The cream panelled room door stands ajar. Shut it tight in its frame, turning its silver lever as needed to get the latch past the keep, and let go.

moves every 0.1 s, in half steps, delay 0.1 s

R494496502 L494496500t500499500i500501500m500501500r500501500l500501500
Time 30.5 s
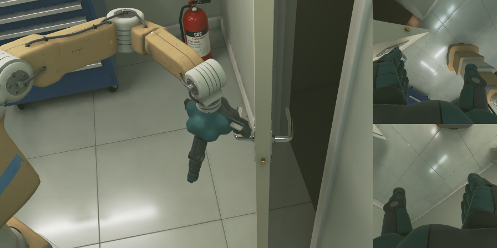C551 R430798253500600500560500580156t500404681i543593684m514593684r486593684l457593684e358732298 L487766443499600501440500420157t500597680i543407683m514407683r486407683l457407683e433710506

L492508493494494500500t500494500i500506500m500506500r500506500l500506500
L487528485484486501500t500488500i500512500m500512500r500512500l500512500
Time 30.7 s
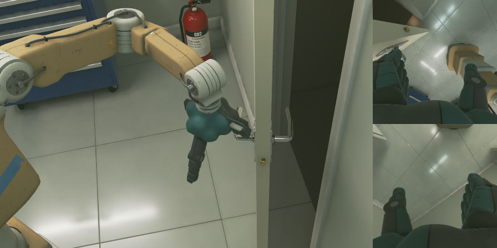C551 R429799253500600500560500580156t500404681i543593684m514593684r486593684l457593684e358732298 L486767442499600499441498419157t500595681i543409684m514409684r486409684l457409684e433710506

L484544479476480502500t500488500i500512500m500512500r500512500l500512500
R496496502 L486550475472476502500t500490500i500511500m500511500r500511500l500511500
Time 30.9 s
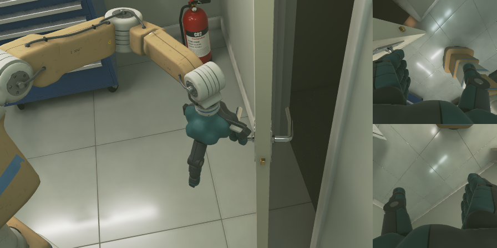C551 R429799253500600500560500580156t500404681i543593684m514593684r486593684l457593684e358732298 L485772440498600490447491415144t500587681i543417684m514417684r486417684l457417684e430711508

L492548473470474500500t500490499i500511500m500511500r500511500l500511500
L494546473468474497500t500490500i500511500m500511500r500511500l500511500
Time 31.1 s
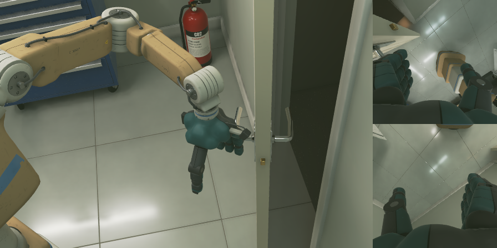C551 R430799253500600500560500580156t500404681i543593684m514593684r486593684l457593684e358732298 L484778437499598479456481412133t500582681i543424684m514424684r486424684l457424684e427713511

L496542478468474495500t500490500i500511500m500511500r500511500l500511500
L497538484470474496500t500490500i500511500m500511500r500511500l500511500
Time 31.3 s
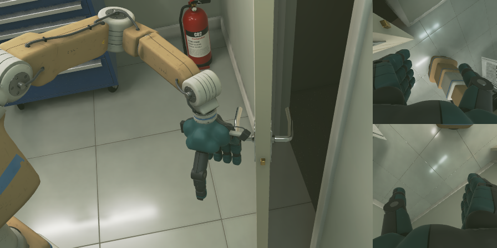C551 R430799253500600500560500580156t500404681i543593684m514593684r486593684l457593684e358732298 L484784434503595468464471411120t500576681i543430684m514430684r486430684l457430684e423714513

L499534488470474496500t500490500i500511500m500511500r500511500l500511500
L501530490470474496500t500490500i500511500m500511500r500511500l500511500
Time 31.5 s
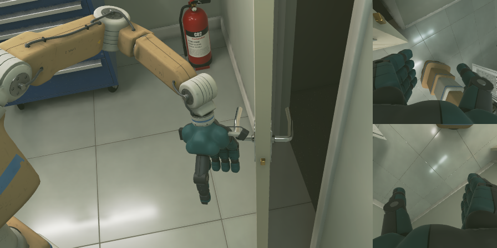C551 R430799253500600500560500580156t500404681i543593684m514593684r486593684l457593684e358732298 L485788432507591459472462412109t500571681i543437684m514437684r486437684l457437684e419715516

L502526496472472496500t500490500i500511500m500511500r500511500l500511500
L502522500474472496500t500490500i500511500m500511500r500511500l500511500
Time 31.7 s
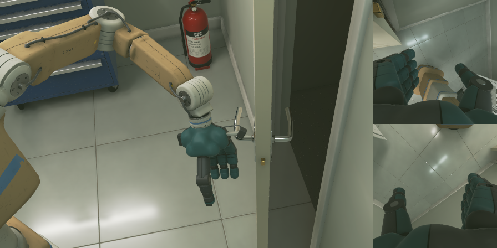C551 R430799253500600500560500580156t500404681i543593684m514593684r486593684l457593684e358732298 L485791431513586450481453414097t500566681i543443684m514443684r486443684l457443684e415716517

L502516504474472496500t500490500i500512500m500512500r500512500l500512500
L501512508474470494500t500490500i500512500m500512500r500512500l500512500
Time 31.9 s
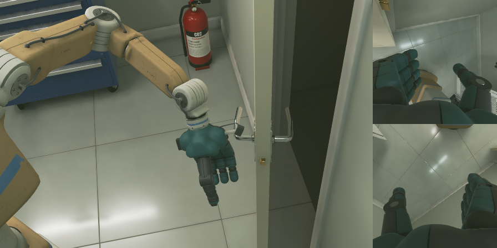C551 R430799253500600500560500580156t500404681i543593684m514593684r486593684l457593684e358732298 L486793431520580444489445417085t500561681i543450684m514450684r486450684l457450684e411717519

L503510514476470494500t500490500i500512500m500512500r500512500l500512500
L503508518476470494500t500489500i500512500m500512500r500512500l500512500
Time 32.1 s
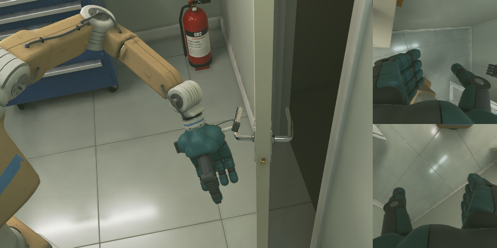C551 R430799253500600500560500580156t500404681i543593684m514593684r486593684l457593684e358732298 L487795432528575439497438422073t500556681i543457684m514457684r486457684l457457684e406718521

L504504522476470494500t500489500i500511500m500511500r500511500l500511500
L504500526478468494500t500489499i500506499m500506499r500506499l500506499
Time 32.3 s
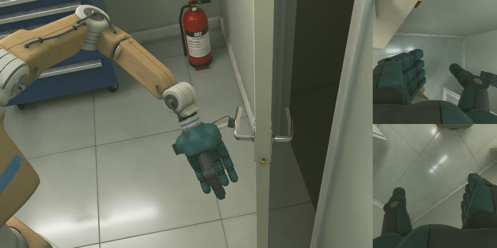C551 R429799253500600500560500580156t500404681i543593684m514593684r486593684l457593684e359732298 L488796435536568437505431428060t500550681i543464684m514464684r486464684l457464684e402718523

L504498530479468492500t500488499i500504499m500504499r500504499l500504499
L501494534479468490500t500488500i500502500m500502500r500502500l500502500
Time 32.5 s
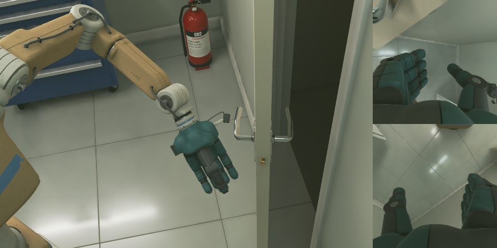C551 R430799253500600500560500580156t500404681i543593684m514593684r486593684l457593684e359732298 L489796438546562436511425435052t500545681i543467683m514467683r486467683l457467683e398719524

L499492540481468490500t500497499i500502500m500502500r500502500l500502500
L499490542481468490500t500489497i500506499m500506499r500506499l500506499
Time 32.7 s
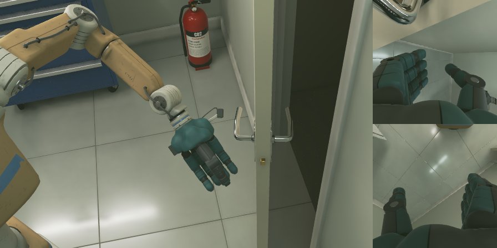C551 R429799253500600500560500580156t500404681i543593684m514593684r486593684l457593684e359732298 L489795442555556438516420442046t500540681i543468683m514468683r486468683l457468683e393719526

L498488546483468489500t500496500i500501500m500501500r500501500l500501500
L498486550483468489500t500494499i500502500m500502500r500502500l500502500
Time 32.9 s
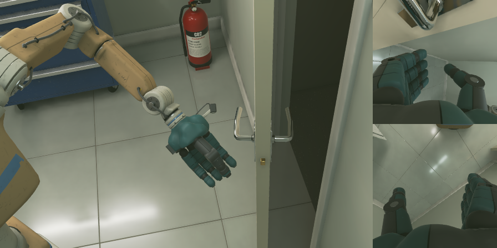C551 R429799253500600500560500580156t500404681i543593684m514593684r486593684l457593684e359732298 L490794447565549442520415450039t500536679i543471683m514471683r486471683l457471683e388719527

L496482552483468489500t500488497i500504499m500504499r500504499l500504499
L494480556483468487500t500500501i500499500m500499500r500499500l500499500
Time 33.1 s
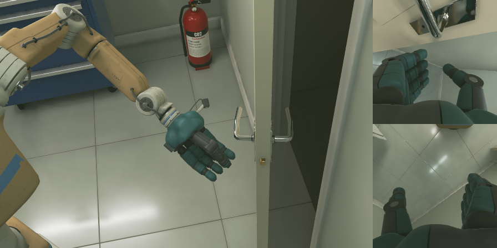C551 R429799253500600500560500580156t500404681i543593684m514593684r486593684l457593684e359732298 L490792453573543447522412459036t500533679i543472683m514472683r486472683l457472683e383719528

L493480562483468487500t500501501i500497500m500497500r500497500l500497500
L491480565483466489500t500504502i500496501m500496501r500496501l500496501
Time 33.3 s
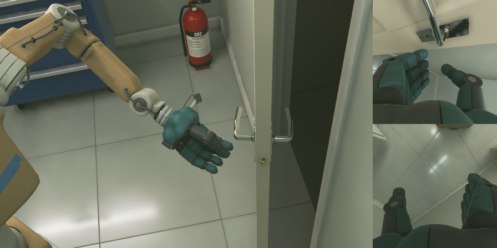C551 R429799253500600500560500580156t500404681i543593684m514593684r486593684l457593684e359732298 L490790460581536454522408467035t500532679i543471683m514471683r486471683l457471683e379719528

L493478568483466489500
L495478570483466489500
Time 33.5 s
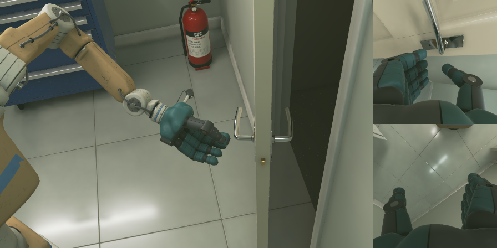C551 R429798253500600500560500580156t500404681i543593684m514593684r486593684l457593684e359732298 L489788467588530463522405476039t500533680i543469683m514469683r486469683l457469683e375719529

L494480572483466489500
L494480572483466491500
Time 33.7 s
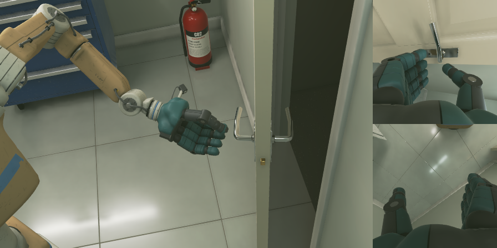C551 R429799253500600500560500580156t500404681i543593684m514593684r486593684l457593684e359732298 L489786475593524472521403485039t500534680i543469684m514469684r486469684l457469684e371719529

L495482566485470491500
L496484554487474491500
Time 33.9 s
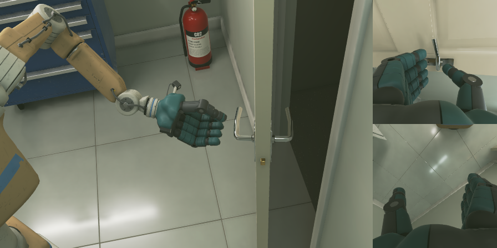C551 R429798253500600500560500580156t500404681i543593684m514593684r486593684l457593684e359732298 L489784483596520482519402493040t500534680i543469684m514469684r486469684l457469684e370719529

L495488534492482495500
L497492512
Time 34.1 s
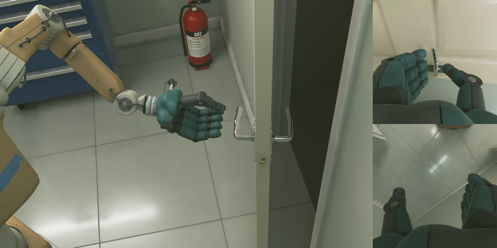C551 R429798253500600500560500580156t500404681i543593684m514593684r486593684l457593684e359732298 L488783487598518488518402498040t500534680i543469684m514469684r486469684l457469684e368719529

L498496502
L498496500500500498500
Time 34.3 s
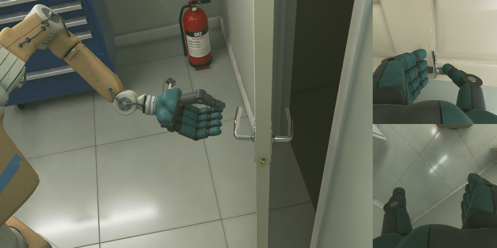C551 R429799253500600500560500580156t500404681i543593684m514593684r486593684l457593684e359732298 L489783488598518489518402498040t500534680i543469684m514469684r486469684l457469684e368719529

hold
hold
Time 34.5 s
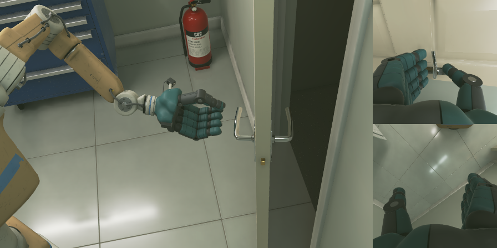C551 R430798253500600500560500580156t500404681i543593684m514593684r486593684l457593684e359732298 L489783488598517488517402498040t500534680i543469684m514469684r486469684l457469684e368719529

L514502495
L543510489
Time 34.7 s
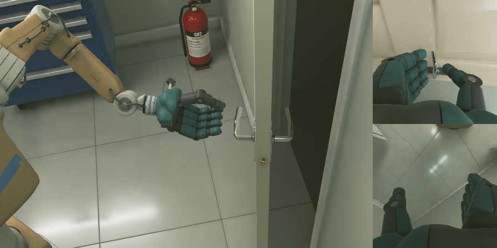C551 R429798253500600500560500580156t500404681i543593684m514593684r486593684l457593684e359732298 L490783487598517488517401498040t500534680i543469684m514469684r486469684l457469684e369721528

L567512487500502500500
L577512488
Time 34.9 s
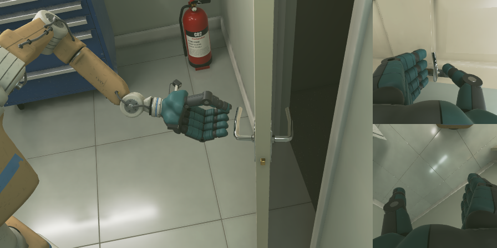C551 R429799253500600500560500580156t500404681i543593684m514593684r486593684l457593684e359732298 L497785486598517488517401498040t500534680i543469684m514469684r486469684l457469684e374725526

L571512490
L557516492
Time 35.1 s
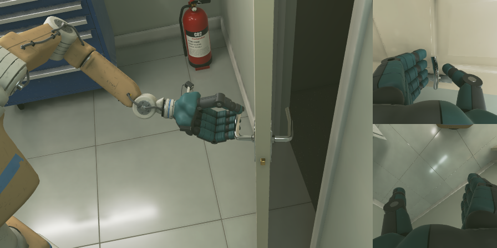C551 R430799253500600500560500580156t500404681i543593684m514593684r486593684l457593684e359732298 L506787485598517487517401498040t500534680i543469684m514469684r486469684l457469684e379729523

L537524495
L518532497
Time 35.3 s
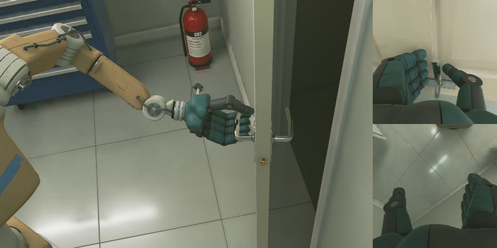C551 R430799253500600500560500580156t500404681i543593684m514593684r486593684l457593684e359732298 L511790484598517487517401498039t500534680i543469684m514469684r486469684l457469684e382733520

L506536496496500502500
L500536496490500501500
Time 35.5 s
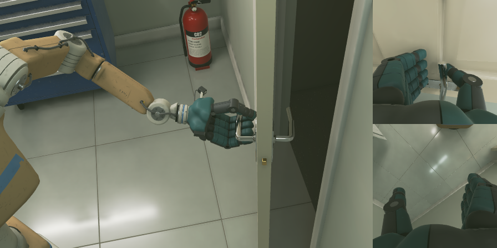C551 R429798253500600500560500580156t500404681i543593684m514593684r486593684l457593684e359732298 L512794484598517487517401499040t500534680i543469684m514469684r486469684l457469684e382737517

L495532492480500502500
L493530489471500506500
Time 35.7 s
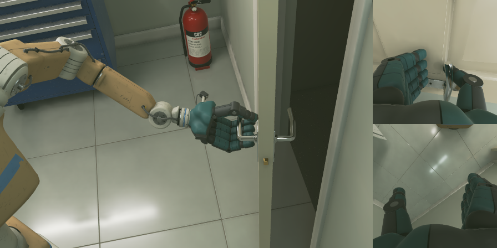C551 R429799253500600500560500580156t500404681i543593684m514593684r486593684l457593684e359732298 L512797483598516486517402506044t500538681i543469684m514469684r486469684l457469684e382740515

L493526485465500507500t500496499
L493526481463500505500t500494499
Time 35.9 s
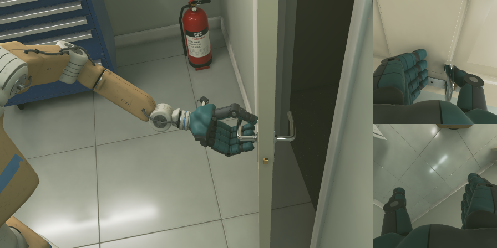C551 R429798253500600500560500580156t500404681i543593684m514593684r486593684l457593684e359732298 L512800481597516484519404519045t500540681i543469684m514469684r486469684l457469684e383742513

L500526480465498505500t500492499
L508522477465498505500t500491499
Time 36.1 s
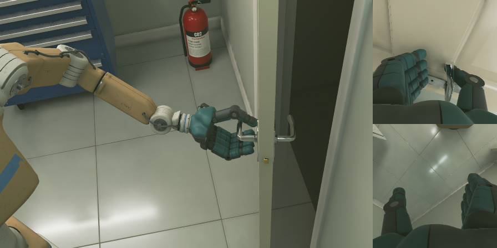C551 R429798253500600500560500580156t500404681i543593684m514593684r486593684l457593684e359732298 L512802480597516482521407532046t500540681i543469684m514469684r486469684l457469684e383745511

L528520472465496505500t500490499
L551520468466490503500t500489499
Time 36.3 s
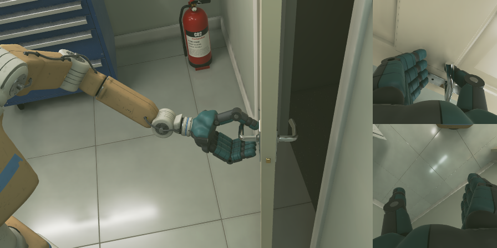C551 R429798253500600500560500580156t500404681i543593684m514593684r486593684l457593684e359731298 L515804477597515482521413544045t500540681i543469684m514469684r486469684l457469684e385747508

L571518467470488504500t500488499
L585516469474486504500t500487498
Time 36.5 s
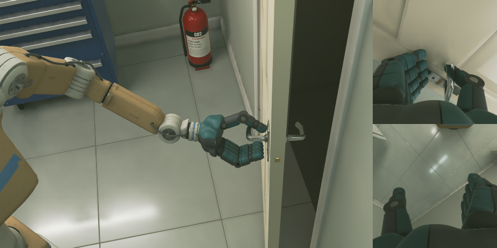C551 R429798253500600500560500580156t500404681i543593684m514593684r486593684l457593684e359731298 L523805474598513485520418554045t500539681i543469684m514469684r486469684l457469684e391751502

L592510477482484503500t500487498
L591506485492482501500t500487498
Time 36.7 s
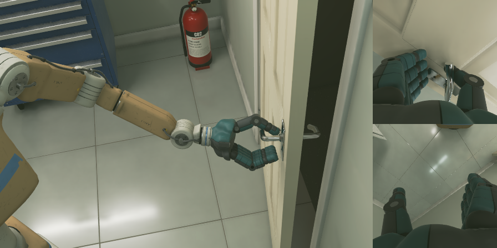C551 R430799253500600500560500580156t500404681i543593684m514593684r486593684l457593684e359731298 L534806472599513489517423561043t500538681i543469684m514469684r486469684l457469684e400754495

L583504492498484502500t500487498
L571504496500486500500t500487498
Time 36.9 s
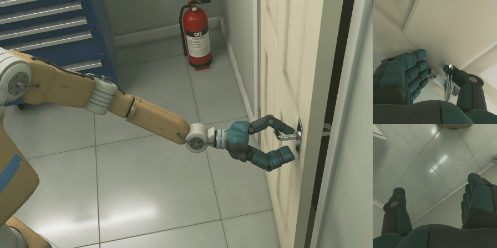C551 R430799253500600499560500580156t500404681i543593684m514593684r486593684l457593684e359732298 L544806472599513495514423563042t500536681i543469684m514469684r486469684l457469684e408754488

L550504496500488500500t500487498
L529504494500490502500
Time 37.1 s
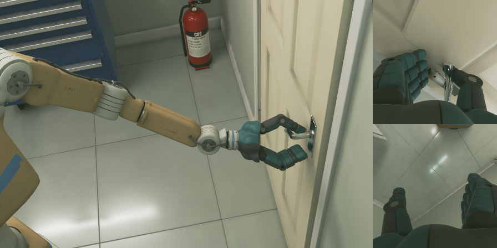C551 R430799253500600499560500580156t500404681i543593684m514593684r486593684l457593684e359732298 L551806472599513498511423563040t500535680i543469684m514469684r486469684l457469684e415754483

L511504493
hold
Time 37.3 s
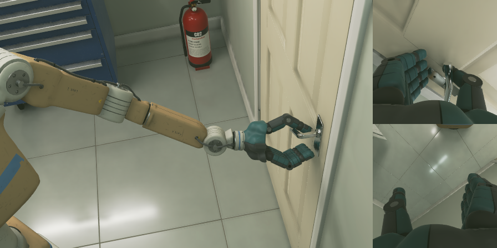C551 R430798253500600500560500580156t500404681i543593684m514593684r486593684l457593684e359732298 L553806473599514500510423563040t500534680i543469684m514469684r486469684l457469684e417753481

hold
hold
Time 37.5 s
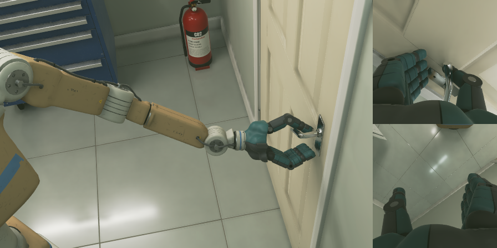C551 R429798253500600500560500580156t500404681i543593684m514593684r486593684l457593684e359732298 L553806473599514500510423563039t500534680i543469684m514469684r486469684l457469684e417753481

hold
L497504490t500490498
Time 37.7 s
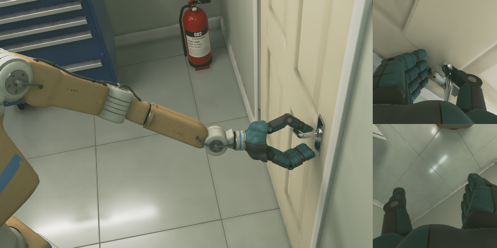C551 R429798253500600500560500580156t500404681i543593684m514593684r486593684l457593684e359732298 L553806473599514500510423563039t500534680i543469684m514469684r486469684l457469684e417753481

L501504490
L505506490500496498500
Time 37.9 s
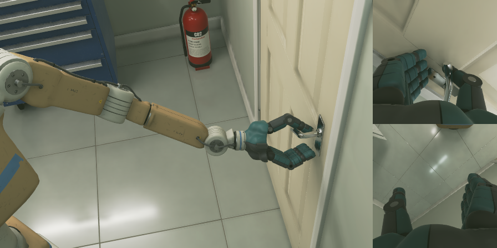C551 R429798253500600500560500580156t500404681i543593684m514593684r486593684l457593684e359732298 L554806473599514501510423563039t500534680i543469684m514469684r486469684l457469684e418753480

L507504491
L505504490500496500500t500491498
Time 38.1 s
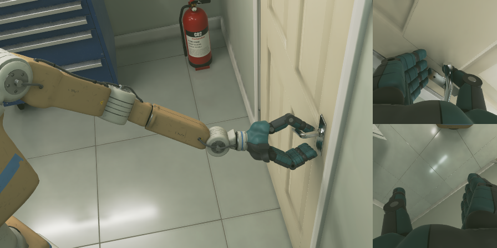C551 R429798253500600500560500580156t500404681i543593684m514593684r486593684l457593684e359732298 L555806473599513502509423563038t500533680i543469684m514469684r486469684l457469684e419753478

L496496500500500500500
hold
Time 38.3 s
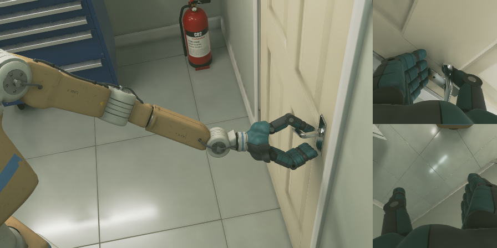C551 R429799253500600500560500580156t500404681i543593684m514593684r486593684l457593684e359731298 L555806473599513502509423563037t500532680i543469684m514469684r486469684l457469684e419753479

Lt500494499
L494500494
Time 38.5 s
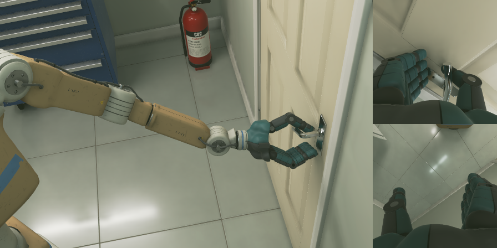C551 R430798253500600500560500580156t500404681i543593684m514593684r486593684l457593684e359732298 L555805473599513502509423563036t500530679i543469684m514469684r486469684l457469684e419753479

Lt500496500
Lt500497500
L496498498506500500500t500498501
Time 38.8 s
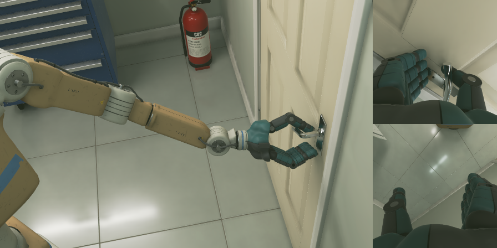C551 R430798253500600500560500580156t500404681i543593684m514593684r486593684l457593684e359732298 L555805473599513502509423563036t500531679i543469684m514469684r486469684l457469684e419753479

L498492506518500503500
L497486516528498504500t500499501
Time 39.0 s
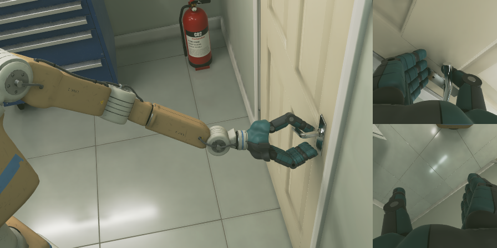C551 R429799253500600500560500580156t500404681i543593684m514593684r486593684l457593684e359732298 L555805474599514502510421561036t500530679i543469684m514469684r486469684l457469684e418752481

L496480520534498505500t500501501
L494478522538498505500t500503502
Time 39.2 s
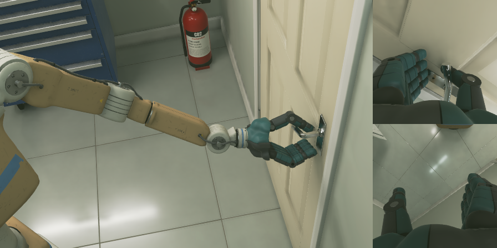C551 R429799253500600500560500580156t500404681i543593684m514593684r486593684l457593684e359732298 L554804476599516504511415552034t500529679i543469684m514469684r486469684l457469684e417752483

L494476522538500505500t500504502
L494474520538500507500t500505502
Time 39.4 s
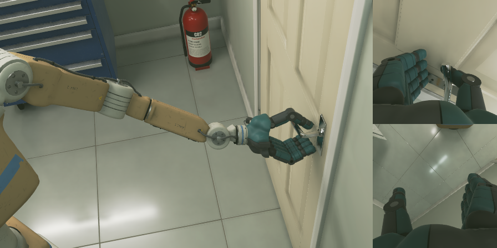C551 R429798253500600500560500580156t500404681i543593684m514593684r486593684l457593684e359732298 L554802478598517506514409539035t500529679i543469684m514469684r486469684l457469684e416751486

L496470520538498507500t500506502
L497472518536498505500t500507502
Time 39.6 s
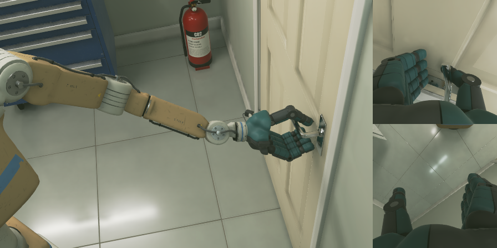C551 R429799253500600500560500580156t500404681i543593684m514593684r486593684l457593684e359732298 L554800480598520509517405526035t500530680i543469684m514469684r486469684l457469684e415750489

L497474516532500505500t500507502
L497476514528500504500t500508502
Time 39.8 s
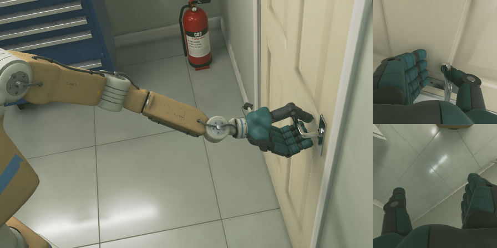C551 R430799253500600500560500580156t500404681i543593684m514593684r486593684l457593684e359732298 L553798482597521511519403514037t500531680i543469684m514469684r486469684l457469684e415749490

L497476512524498502500t500508502
L499480510518498501500t500508502
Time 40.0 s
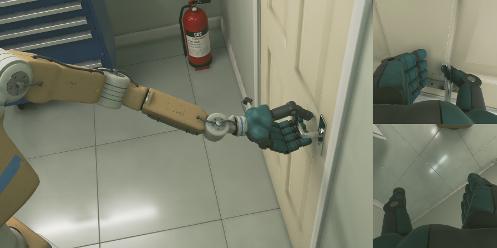C551 R430799253500600500560500580156t500404681i543593684m514593684r486593684l457593684e359732298 L553796483597521513521402504037t500532680i543469684m514469684r486469684l457469684e414748492

L499482508514500501500t500508502
L500484506510500501500
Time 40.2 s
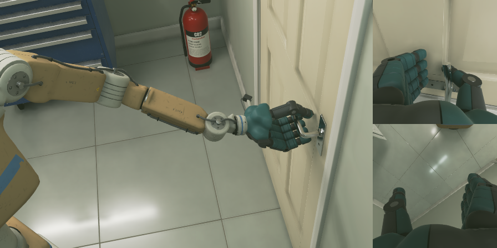C551 R430799253500600500560500580156t500404681i543593684m514593684r486593684l457593684e359732298 L553795483597521515522402499038t500532680i543469684m514469684r486469684l457469684e414748492

Lt500508502
L502490504502500498500t500508501
